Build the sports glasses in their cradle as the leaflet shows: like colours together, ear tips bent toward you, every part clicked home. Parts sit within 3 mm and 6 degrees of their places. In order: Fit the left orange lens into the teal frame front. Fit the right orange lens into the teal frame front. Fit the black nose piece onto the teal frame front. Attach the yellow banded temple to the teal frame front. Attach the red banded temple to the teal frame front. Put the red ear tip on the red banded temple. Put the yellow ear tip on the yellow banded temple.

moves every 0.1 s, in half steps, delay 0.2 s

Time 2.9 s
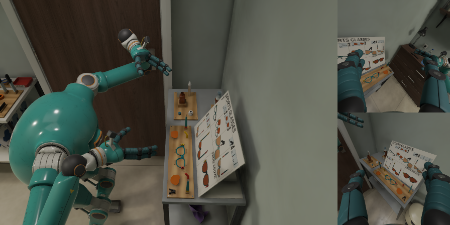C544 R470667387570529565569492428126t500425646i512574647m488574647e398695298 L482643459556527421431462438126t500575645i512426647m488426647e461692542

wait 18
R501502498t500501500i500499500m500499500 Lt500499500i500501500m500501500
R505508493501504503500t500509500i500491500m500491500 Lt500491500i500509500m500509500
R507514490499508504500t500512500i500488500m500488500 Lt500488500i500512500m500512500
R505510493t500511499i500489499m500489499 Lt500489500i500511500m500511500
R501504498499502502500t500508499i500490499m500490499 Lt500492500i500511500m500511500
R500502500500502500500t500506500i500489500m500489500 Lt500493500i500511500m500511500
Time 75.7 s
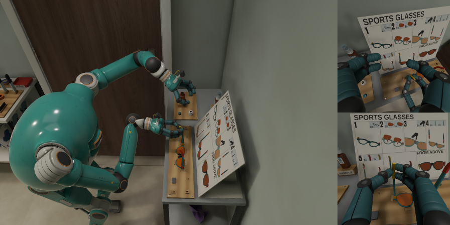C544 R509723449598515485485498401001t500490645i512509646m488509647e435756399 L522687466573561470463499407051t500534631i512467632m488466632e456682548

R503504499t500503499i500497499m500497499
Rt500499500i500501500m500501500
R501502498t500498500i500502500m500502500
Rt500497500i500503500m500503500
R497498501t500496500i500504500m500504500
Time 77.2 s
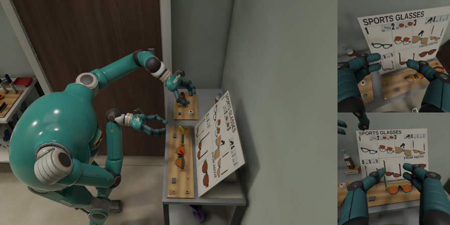C544 R488707441598516485485498401039t500471646i512528647m488528647e425759406 L522687466573561470463499407051t500534631i512467632m488466632e456682548

hold
hold
hold
hold
hold
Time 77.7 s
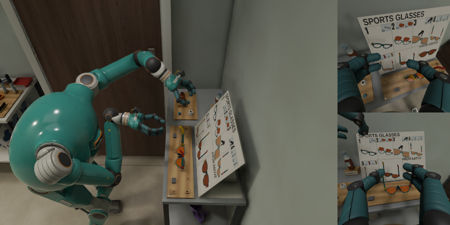C544 R486705440598515485485498401039t500471646i512528647m488528647e425758408 L522687466573561470463499407051t500534631i512467632m488466632e456682548

hold
hold
hold
hold
hold
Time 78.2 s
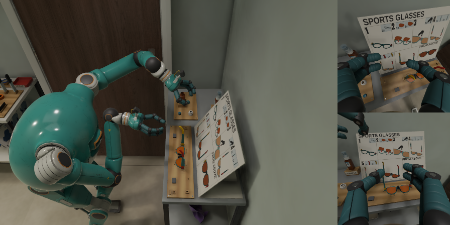C544 R486705440598515484485498401039t500471646i512528647m488528647e425758408 L522687466573561470463499407051t500534631i512467632m488466632e456682548

done
